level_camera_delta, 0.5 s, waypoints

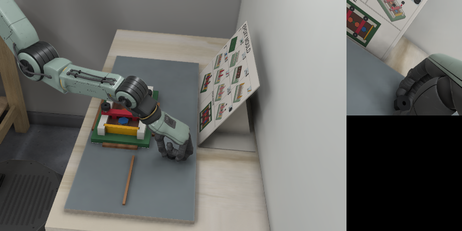R 53 856 854, 0 100 0, 99 0 -12, 23, tips 19 34 148, 31 76 150, 8 76 149, -13 49 77. Base. Camera 892, 4 64 77, 100 -7 0

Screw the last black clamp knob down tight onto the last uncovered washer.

R493423510500497500485t502516496i499492497m500493498r500501493
